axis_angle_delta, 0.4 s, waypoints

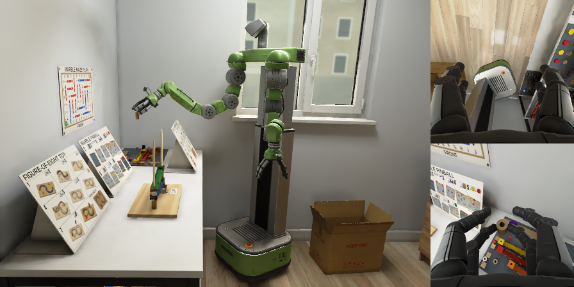R 720 -344 1098, 82 -4 -58, -4 -100 0, 36, tips 18 -26 147, 18 26 146, -18 16 149, -18 -17 149. L 246 397 829, 0 0 -100, 91 -41 0, 126, tips 18 74 147, 18 -74 147, -18 -74 147, -18 74 147. Base. Camera 1364 1570 1350, -53 -82 -22, -84 53 4

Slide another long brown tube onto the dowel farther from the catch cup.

right position: 5.5 8.8 4.5; rotation: -0.04 0.15 -0.99 0.5; gripper: 3.6; thumb: 0.0 0.0 0.0; index: 0.0 0.0 0.0; middle: 0.0 -1.1 -0.4; ring: 0.0 1.1 -0.4
left position: 0.0 0.0 0.0; rotation: -0.31 -0.95 0.04 0.1
base: 0.0 0.0 0.0
